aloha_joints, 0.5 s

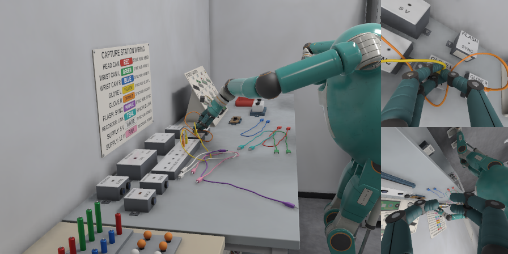R joints -29 84 32 64 -45 105 -3, 220 -596 984, 15 73 -67, -88 40 24, 19, tips 0 -18 129, 12 17 131, -12 17 131. L joints 76 30 -70 77 -148 66 8, 655 54 863, 68 0 -74, 31 -91 29, 0, tips 0 1 141, 12 -11 147, -12 0 143. Torso joints 476. Base. Camera 228 1692 1275, 26 -94 -24, -96 -26 -3
[1.323, 0.521, -1.215, 1.352, -2.590, 1.155, 0.137, 0.00, 0.000, 0.001, 0.141, 0.012, -0.011, 0.147, -0.012, 0.000, 0.143, -0.506, 1.472, 0.555, 1.116, -0.777, 1.835, -0.052, 0.15, 0.000, -0.018, 0.129, 0.012, 0.017, 0.131, -0.012, 0.017, 0.131, 0.476, 0.000, 0.000, 0.000]

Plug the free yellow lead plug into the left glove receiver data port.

[1.314, 0.513, -1.220, 1.330, -2.599, 1.136, 0.136, 0.00, 0.000, -0.023, 0.124, 0.012, 0.017, 0.131, -0.012, 0.017, 0.132, -0.501, 1.474, 0.551, 1.114, -0.776, 1.835, -0.051, 0.15, 0.000, -0.018, 0.129, 0.012, 0.017, 0.131, -0.012, 0.017, 0.131, 0.476, 0.000, 0.000, 0.000]
